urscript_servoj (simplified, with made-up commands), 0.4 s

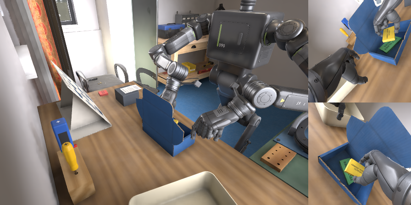R joints 61 17 -79 93 32 -71 56, 490 39 91, 0 -1 -100, 93 37 0, 29, tips 15 15 124, 15 74 125, 6 45 63, -10 42 56, -22 42 51. L joints 34 56 -39 109 59 -54 6, 485 241 137, 12 -7 -99, -84 53 -14, 47, tips 15 -5 125, 15 -89 125, 7 -44 74, -10 -41 66, -22 -40 59. Torso joints 370. Base. Camera 897 515 553, -50 -70 -51, -82 58 0
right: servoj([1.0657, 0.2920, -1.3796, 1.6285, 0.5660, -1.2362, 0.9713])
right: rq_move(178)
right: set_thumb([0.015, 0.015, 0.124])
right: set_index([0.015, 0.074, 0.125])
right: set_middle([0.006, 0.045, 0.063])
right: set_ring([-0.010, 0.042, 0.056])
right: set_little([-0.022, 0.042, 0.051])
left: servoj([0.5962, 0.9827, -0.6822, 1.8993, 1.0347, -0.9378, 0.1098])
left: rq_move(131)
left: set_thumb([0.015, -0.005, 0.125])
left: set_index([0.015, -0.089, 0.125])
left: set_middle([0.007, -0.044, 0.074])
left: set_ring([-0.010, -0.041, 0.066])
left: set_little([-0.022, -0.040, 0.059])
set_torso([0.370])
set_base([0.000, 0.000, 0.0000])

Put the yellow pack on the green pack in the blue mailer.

right: servoj([0.9920, 0.2555, -1.4090, 1.5165, 0.4922, -1.1232, 0.9576])
right: rq_move(218)
right: set_thumb([0.016, 0.038, 0.120])
right: set_index([0.017, 0.053, 0.120])
right: set_middle([0.007, 0.045, 0.063])
right: set_ring([-0.010, 0.042, 0.057])
left: set_thumb([0.015, -0.004, 0.125])
left: set_index([0.015, -0.090, 0.125])
left: set_middle([0.007, -0.044, 0.073])
left: set_ring([-0.010, -0.040, 0.065])
left: set_little([-0.021, -0.039, 0.058])
set_base([0.000, 0.000, -0.0002])
